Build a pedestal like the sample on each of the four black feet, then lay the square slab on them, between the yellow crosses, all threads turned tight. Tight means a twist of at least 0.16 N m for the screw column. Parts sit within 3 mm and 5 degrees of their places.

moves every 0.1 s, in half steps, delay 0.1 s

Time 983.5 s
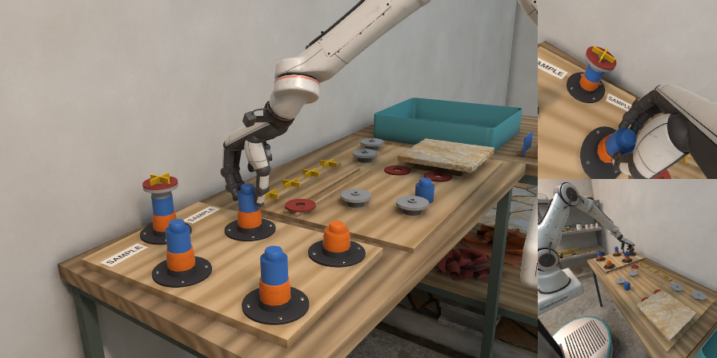C520 R487611527500600500431500573038t522534677i534595678m509593678r485561579l469560572e596489482

hold
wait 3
R501496502500502500500m500499499
Rt501505499i499497499
Rt500499500i500501500m500501500
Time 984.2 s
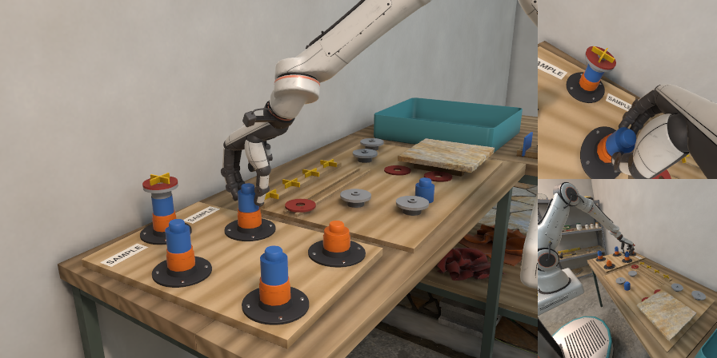C520 R487611527500600500432500573038t522534677i534595678m509593677r485561579l469560572e596490482

R501488502
R503458501t500499500i500502500m500502500
R507428501500498500500t500498500i500502500m500503500
R531428509500494500500t500496500i500504500m500504500
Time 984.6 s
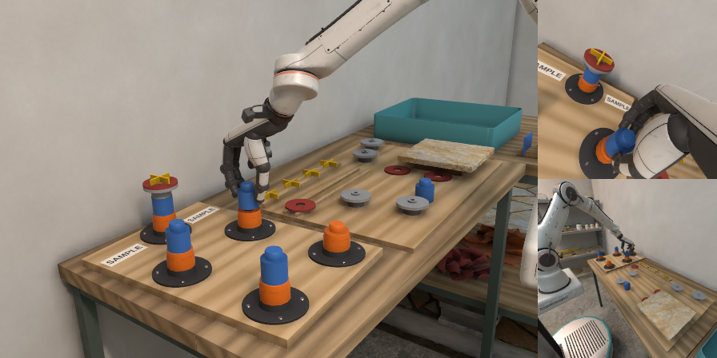C520 R487605527500600500432500573042t522532677i534597678m509594677r485561579l469560572e600487481

R558446518500492500500t500492499i500509500m500511500r500498506l501497504
R583468528500488500500t500489499i500514500m500515500r500498505l500498504
R599484534500482500500t500490499i500513500m500515500r500497510l501497508
R604498535499480498500t500494500r500500506l501499504
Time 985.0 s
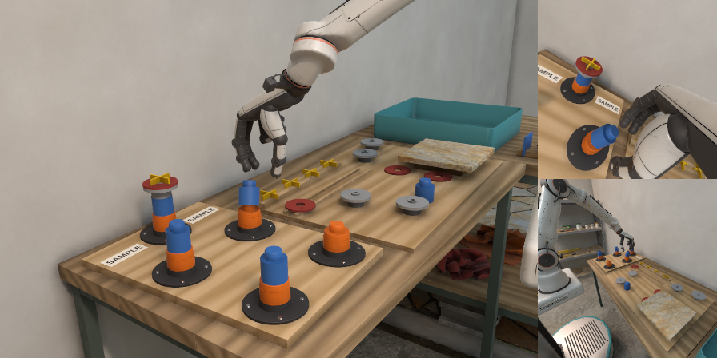C520 R500594531499600501426499567064t521523676i534608678m509608678r485559584l469557576e615478480

R602504534499482498500r500500505l501500502
R588506530499484498500r500500503l501500502
R572504525499486498500r500500503
R564502522499488498500l500500502
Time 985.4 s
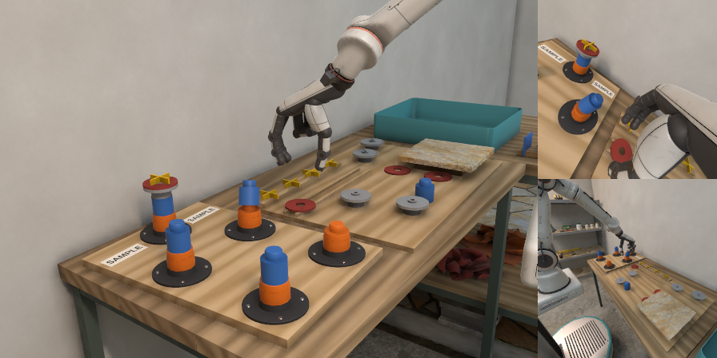C520 R520595538499600500418499557074t521519676i534613678m509614678r486558591l469556581e627474480

R564504522499488498500r500499502l500500503
R563504520499488498500
R561504519499488498500
R563504520500488500500r500500501l501499501
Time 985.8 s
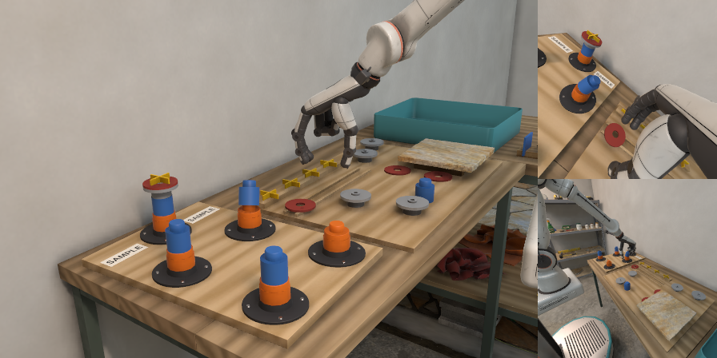C520 R534596542500600500413500549074t521519677i534613678m509614678r486557593l469556584e634473479

R570504524500488500500
R575504525501486497500
R582506526501484497500
R593508530499482498500
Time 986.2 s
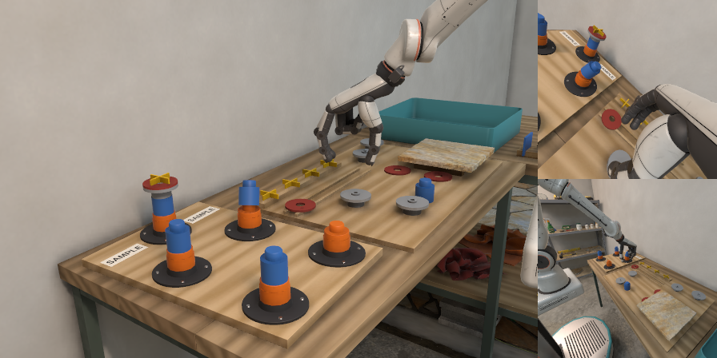C520 R549597547500600500408500540074t521519677i534614678m509614678r486557594l470555585e639472478

R604508534499480498500
R604508535499480498500
R604512535501480497500
R604518535501478497500
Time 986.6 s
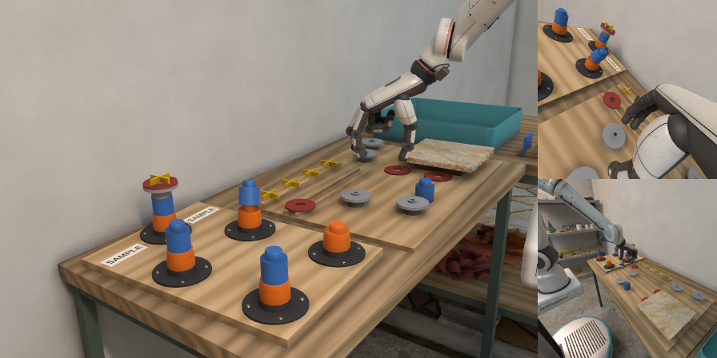C520 R571599554498600500404498526074t521519677i534614678m509614678r486557594l470555585e643472479

R601526533500478496500
R590540529497480495500
R569548522498486496500
R545552514500492496500
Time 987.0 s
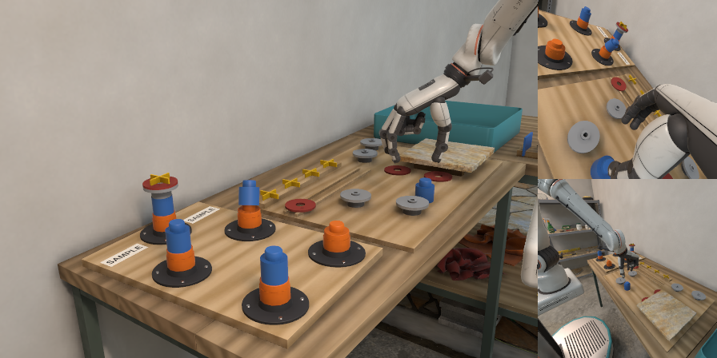C520 R591605561498600500401498512074t521519677i534614678m509614678r486557594l470555585e644473489

R521540505
R507520501
hold
hold
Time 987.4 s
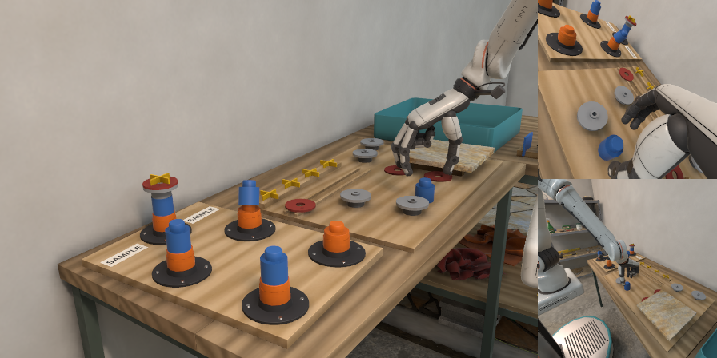C520 R595612562500600500400500509074t521519677i534614678m509614678r486557594l470555585e644475493

hold
hold
hold
R498500496
hold
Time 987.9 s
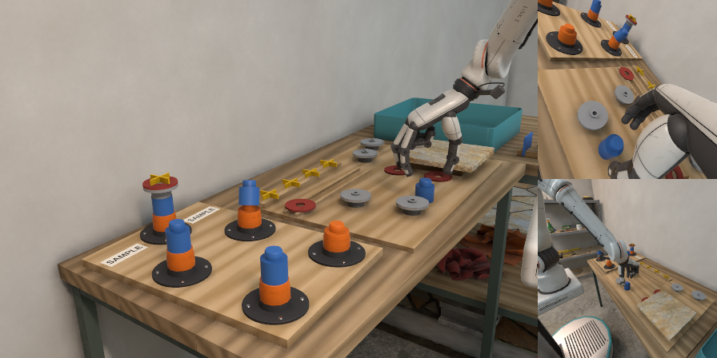C520 R595612562500600500400500509074t521519677i534614678m509614678r486557594l470555585e643475493

hold
R499498498
hold
R500504500t500503500i500498500m500498500
R498536501t500505500i500495500m500495500
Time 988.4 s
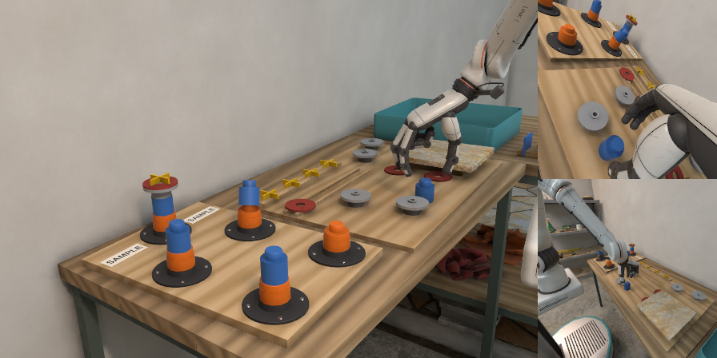C520 R595612562500600500400500509073t521519677i534613678m509614678r486557594l470555585e643475493

R497570499498500501500t500505500
R499572498t500504500i500495500m500495500
R500550500t500504500i500495500m500496500
R501524497t500504500i500495500m500496500
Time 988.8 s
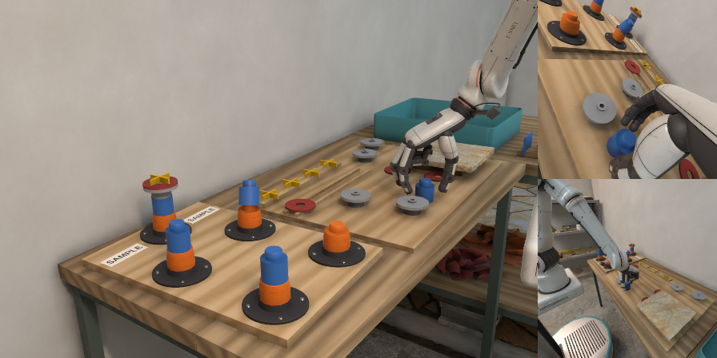C520 R594626562500600499400500509061t522525677i534607678m509607678r486557594l470555585e641479504

R501506497t500504500i500495500m500496500
Rt500504500i500495500m500496500
Rt500504500i500495500m500496500
Rt500504500i500495500m500496500
